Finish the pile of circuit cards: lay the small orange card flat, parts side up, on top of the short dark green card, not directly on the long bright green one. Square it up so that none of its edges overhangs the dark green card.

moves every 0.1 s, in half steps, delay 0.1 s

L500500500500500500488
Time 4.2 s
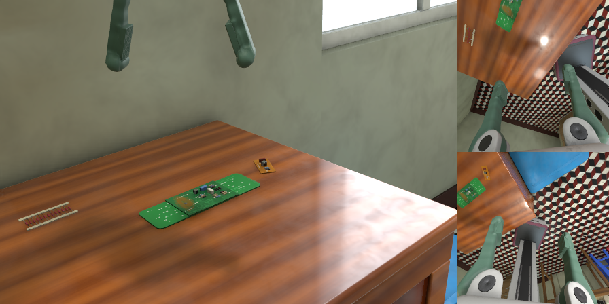C523 R557513408500600500599500489100e594475363 L482525361500600500599500489100e444463316

L503504508504500499500
L504510520507500496476
L509522539512498492500
L515536563519496487466
L521544582523494488500
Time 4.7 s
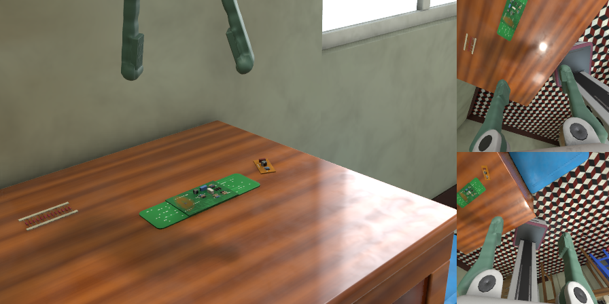C523 R557513408500600500599500489100e594475363 L484529367505600507599496490086e443472317

L526548590522492489470
L529550594518486492500
L528552592515482493476
L528552592511480496500
L528550592508480499500
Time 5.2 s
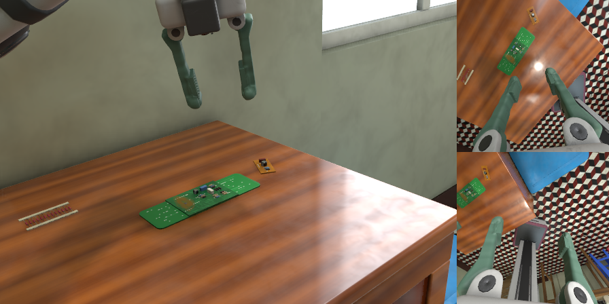C523 R557513408500600500599500489100e594475363 L491543392512596524599488500042e453505328

L526550592506478500500
L526550592505476503500
L526550590506478506500
L526548590507480508500
L525544582506486513500
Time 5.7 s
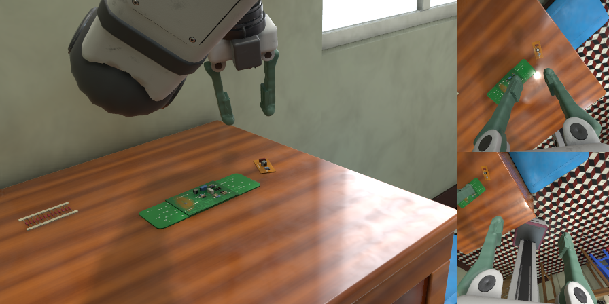C523 R557513408500600500599500489100e594475363 L499557417505595529597489520040e475519344

L521538571508496516500
L515526552507502515500
L508516531504504511500
L503508516503504508500
hold
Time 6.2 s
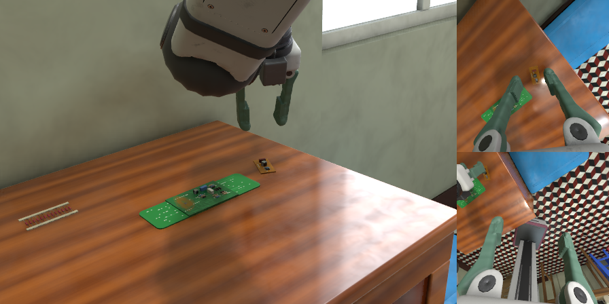C523 R557513408500600500599500489100e594475363 L504565431494594533598499521040e490520355

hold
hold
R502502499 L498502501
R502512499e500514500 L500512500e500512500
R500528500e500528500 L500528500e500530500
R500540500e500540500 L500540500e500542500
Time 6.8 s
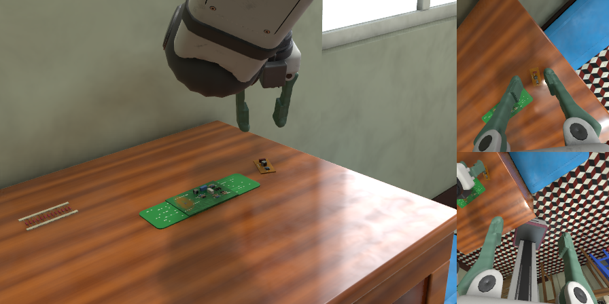C523 R557514408500600500599500489100e594476363 L504566432493594533598500520040e491521356

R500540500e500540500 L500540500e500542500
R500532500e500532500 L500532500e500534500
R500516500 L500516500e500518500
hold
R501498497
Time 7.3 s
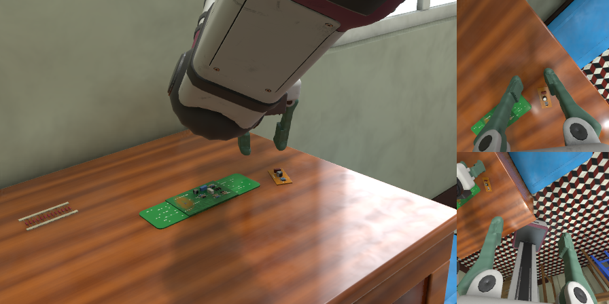C523 R557523408500600500599500489100e594485363 L503575432493594533598500520040e491530356

hold
hold
L503490495500496494500
L508482487498492488500
L518486465492500488500
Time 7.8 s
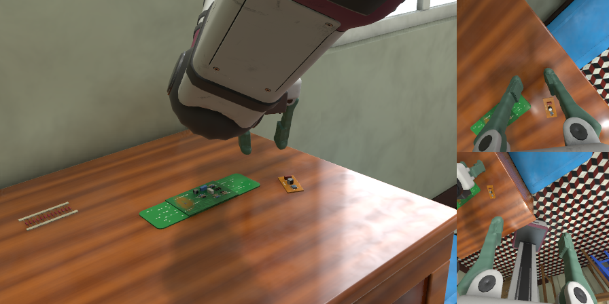C523 R557523408500600500599500489100e594485363 L504574432495594533598498521040e490530355

L527494442489508493500
L530504439489508499500
L527514449491506503500
L515516470494502508500
L505512490499500509500
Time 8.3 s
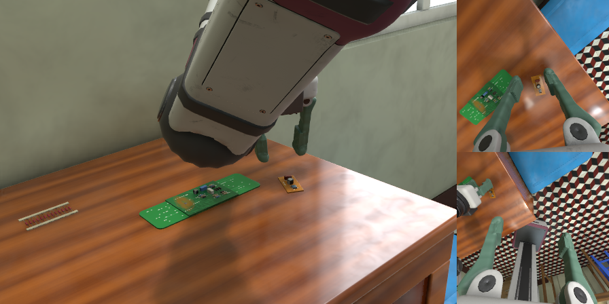C523 R557523408500600500599500489100e594485363 L510574419500597526598495519040e489535350

L500506500500498506500
hold
L500498500500500500500
R500500500
hold
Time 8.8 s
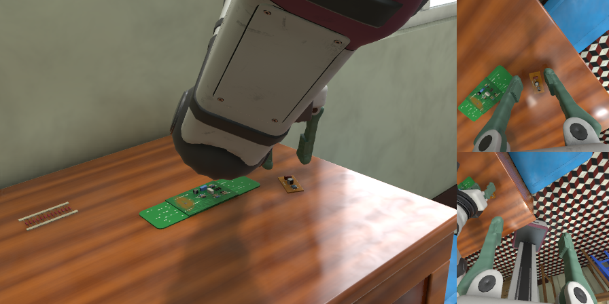C523 R557523408500600500599500489100e594485363 L511575417495597525598500519040e491536349

hold
L501502497500500500477
L503506495
L504508492
L504508492
L502508493500502500500
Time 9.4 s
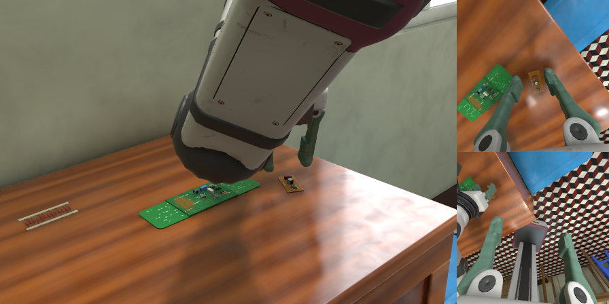C523 R557523408500600500599500489100e594485363 L511576417495597526598500519040e491537348

L502510493
L503510495
L501510497
L501510497
L501510497
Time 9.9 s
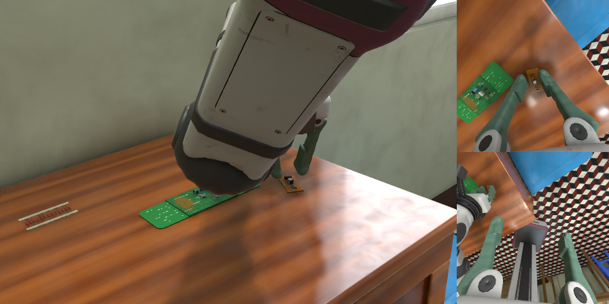C523 R557523408500600500599500489100e594485363 L512579415495597526598500518017e492539346

L500510500
L500510500
L500510500
L500510500
L500508500
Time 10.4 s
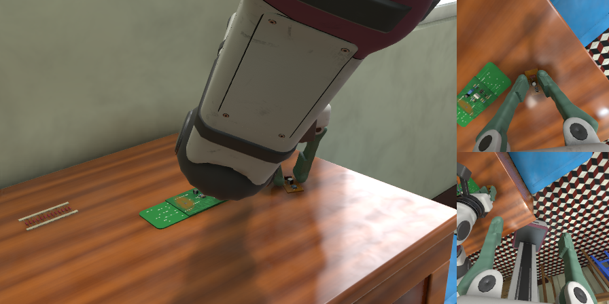C523 R557523408500600500599500489100e594485363 L512582415495597526598500518017e492539346

L500500500
hold
hold
hold
hold
hold
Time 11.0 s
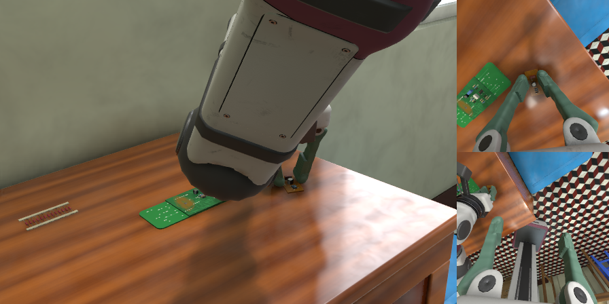C523 R557523408500600500599500489100e594485363 L512582415495597526598500518017e492539346

L499500498500500500491
hold
hold
hold
hold
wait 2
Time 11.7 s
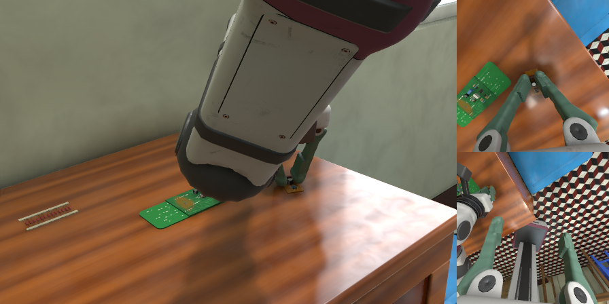C523 R557523408500600500599500489100e594485363 L512582415495597526598500518009e492540346

hold
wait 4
L498488501
L491474499500496500500
L470462491500488500500
L446456482500478500500
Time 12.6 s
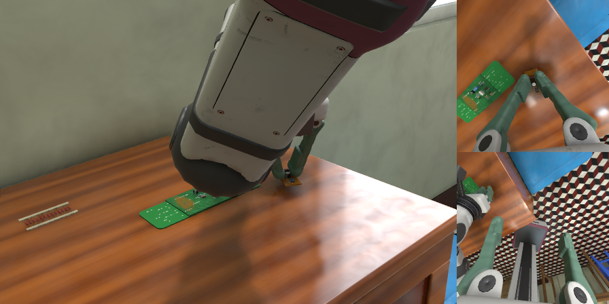C523 R557523408500600500599500489100e594485363 L510578415495597526598500521008e491539346

L422462475500470500500
L410476471498466501500
L406490470498464501500
L408502471500464500500
L420512476500468500500
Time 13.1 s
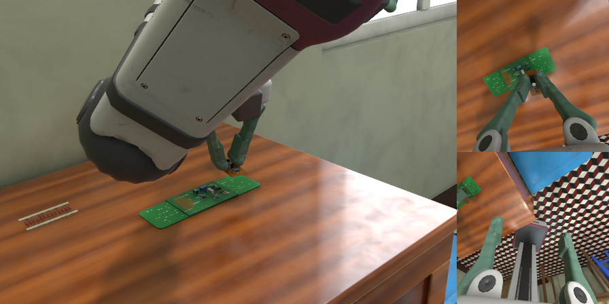C523 R557523408500600500599500489100e594485363 L488571407487597523587500549008e475532341

L439520480500476500500
L462520487500486500500
L481518494499492503500
L493510498
L500504500
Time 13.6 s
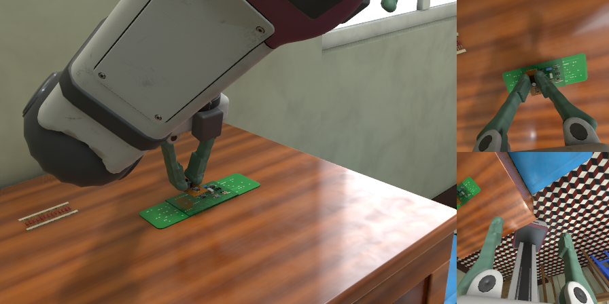C523 R557523408500600500599500489100e594485363 L475576404484597520578500563008e467529336

hold
hold
hold
L500502500
L500504500502502499500
L500508500502504499500
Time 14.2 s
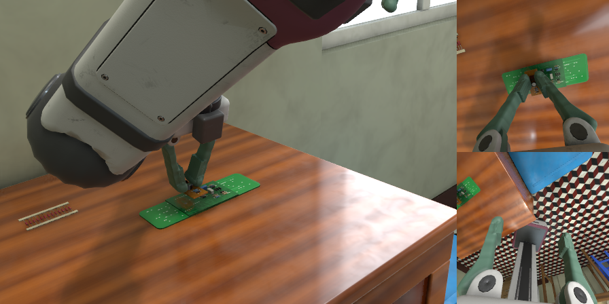C523 R557523408500600500599500489100e594485363 L475576404483597520578501562008e468530336

L500508500
L500508500
L500510500
L502510499
L502508499
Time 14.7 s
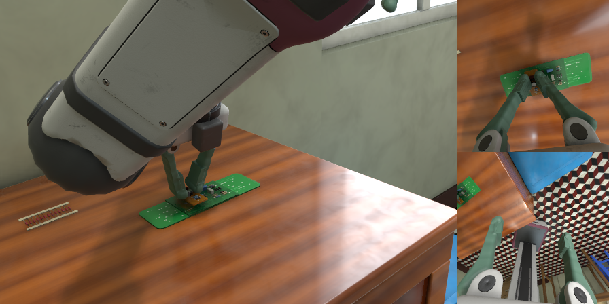C523 R557523408500600500599500489100e594485363 L475579404484596521579500561008e468531335

L500508500
L500508500
L500508500
L500510500
L500500500
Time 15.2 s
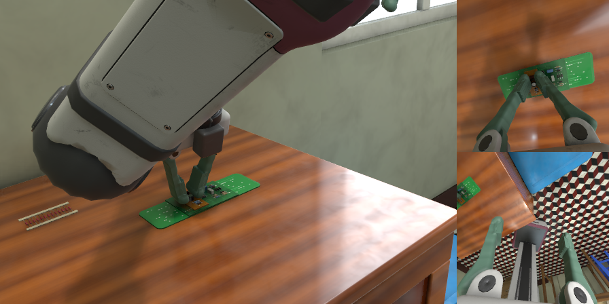C523 R557523408500600500599500489100e594485363 L475581404484596521579500561009e469532334

hold
hold
hold
hold
hold
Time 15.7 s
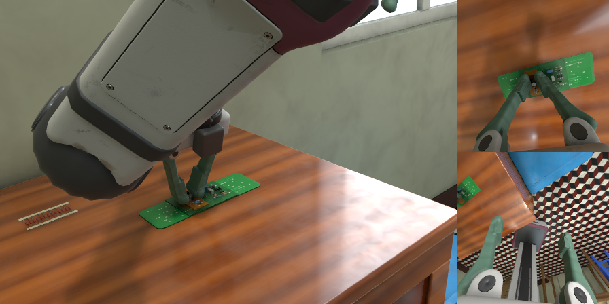C523 R557523408500600500599500489100e594485363 L475581404484596521579500561008e469532334

L500500500500500500506
hold
hold
hold
hold
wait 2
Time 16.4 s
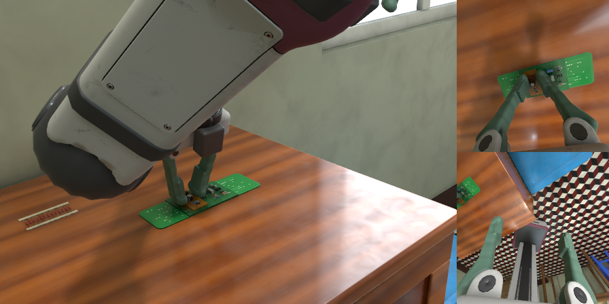C523 R557523408500600500599500489100e594485363 L476580404484596521579500561015e469532334

L498496501
L500486500500500500515
L503468497
L508452491500502500530
L512440485
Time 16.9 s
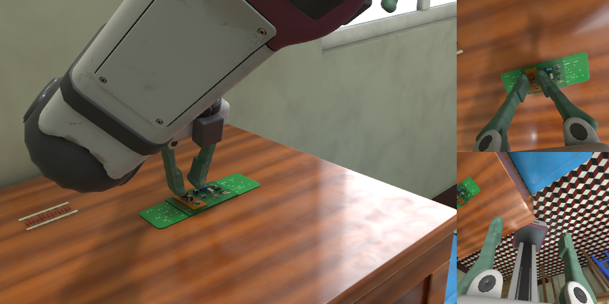C523 R557523408500600500599500489100e594485363 L476576403484596521579500561015e467530335

L513434483
L510440486
L507458489
L504476494
hold
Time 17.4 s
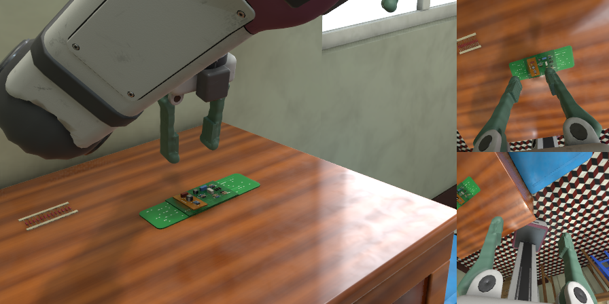C523 R557523408500600500599500489100e594485363 L478561400484596521580500561045e463524336

hold
hold
hold
hold
hold
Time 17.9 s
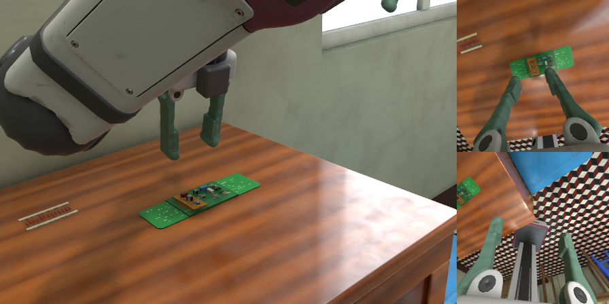C523 R557523408500600500599500489100e594485363 L479561400484596521580500561045e462523336

hold
hold
hold
hold
hold
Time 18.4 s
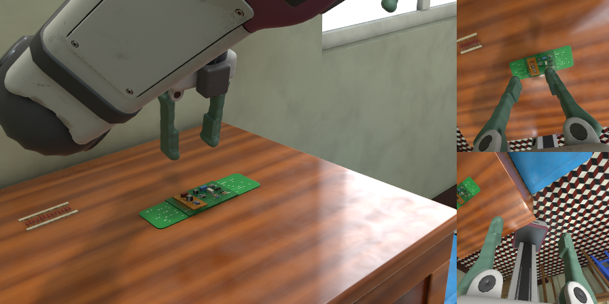C523 R557523408500600500599500489100e594485363 L479561400484596521580500561045e462523336

done
